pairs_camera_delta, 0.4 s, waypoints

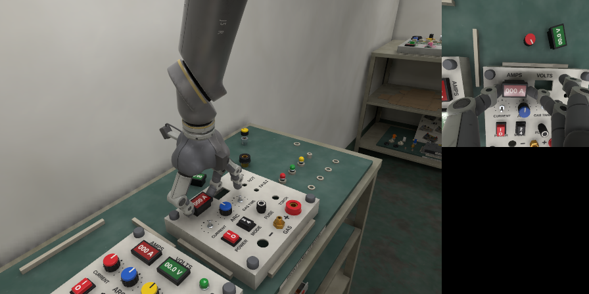R -45 112 665, -2 80 60, 65 -44 62, 46, tips 0 -37 176, 30 95 176, 0 33 177, -30 94 176. Base. Camera 501, -5 -88 -48

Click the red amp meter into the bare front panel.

position x=-4 y=+2 z=+3 rotation rx=-5.0 ry=+3.1 rz=-4.4 grip=-14 thumb thumb_x=+0 thumb_y=+14 thumb_z=-4 index index_x=+0 index_y=+0 index_z=+0 middle middle_x=+0 middle_y=-20 middle_z=-5 ring ring_x=+0 ring_y=+0 ring_z=+0 | base forward=+0 left=+0 turn_left=+0.0
